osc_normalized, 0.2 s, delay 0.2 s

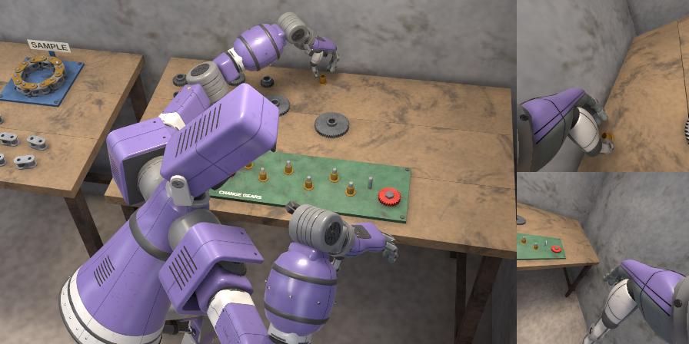R 320 -364 307, 0 0 -100, 100 0 0, 96, tips 15 -12 123, 21 106 124, 4 106 125, -13 107 122. L 720 407 70, 0 0 -100, -100 -9 0, 36, tips 14 -21 124, 23 -72 125, 7 -72 125, -10 -40 66. Base. Camera -134 -956 1390, 27 61 -74, 88 -47 -6

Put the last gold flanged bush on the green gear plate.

[0.000, 0.000, 0.000, 0.000, 0.000, 0.000, -1.00, 0.000, 0.000, 0.000, 0.000, 0.000, 0.000, 0.000, 0.000, 0.000, 0.000, 0.000, 0.000, 0.002, 0.005, -0.026, 0.000, 0.000, 0.000, 0.25, 0.000, 0.000, 0.000, 0.000, 0.000, 0.000, 0.000, 0.000, 0.000, 0.000, 0.000, 0.000, 0.000, 0.000, 0.000]
